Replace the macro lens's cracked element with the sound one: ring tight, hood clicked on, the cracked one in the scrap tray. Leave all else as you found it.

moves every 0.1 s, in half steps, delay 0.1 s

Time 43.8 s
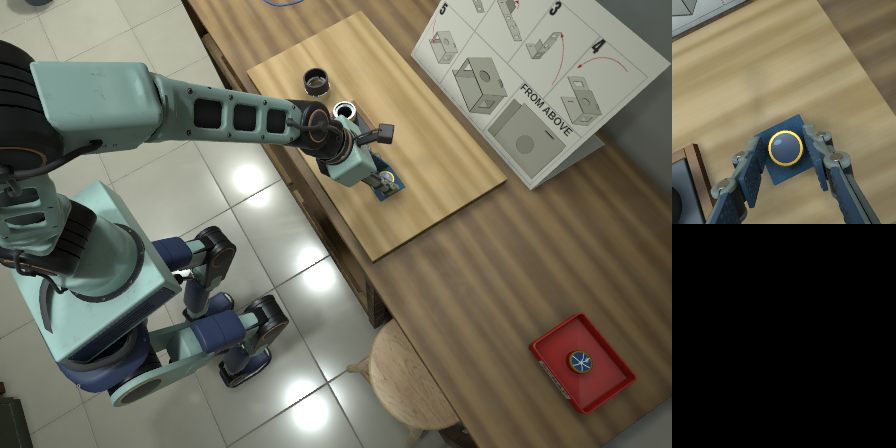C568 R505686350545588514531500405037e422562304

R500500500500500500490
R500500500500500500490
R500500500500500500490
hold
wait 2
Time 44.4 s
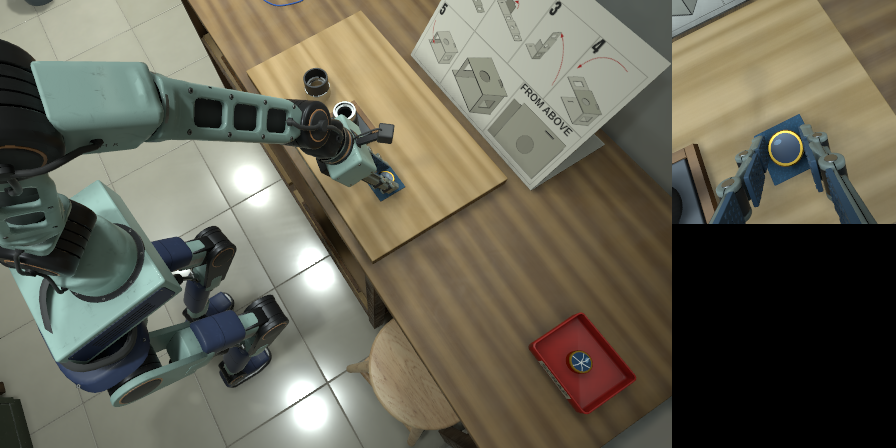C568 R505686350545588514531500405036e422562304

hold
R499480502
R495458510500498500500
R484442525500494500500
R473438545500488500500
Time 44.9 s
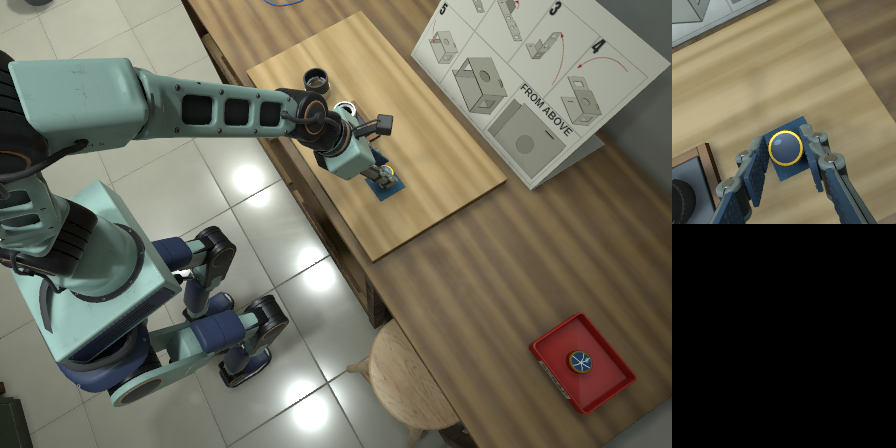C568 R503678353544588515533500406036e418560302

R462442563500484500500
R458452572501482502500
R457460577501480502500e487494499
R456466577500480500500e492496502
